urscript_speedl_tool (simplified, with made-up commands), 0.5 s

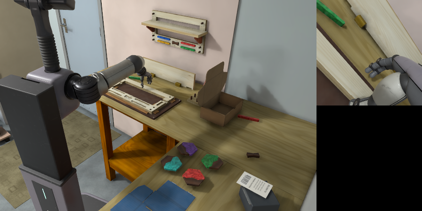R -77 792 1545, 1 100 0, 63 0 78, 54, tips 12 7 105, 20 72 105, 5 73 105, -8 35 51. Base. Camera 1728, 0 53 85, 100 -1 0

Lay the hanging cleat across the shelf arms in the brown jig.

speedl(in_tool([-0.017, -0.001, -0.007, 0.00, 0.00, 0.02]), a=5)
rq_move(104)
set_thumb([0.000, 0.010, 0.000])
set_index([0.001, -0.008, 0.000])
set_middle([0.000, -0.011, 0.000])
set_ring([0.000, -0.001, 0.003])
set_base([0.000, 0.000, 0.000])
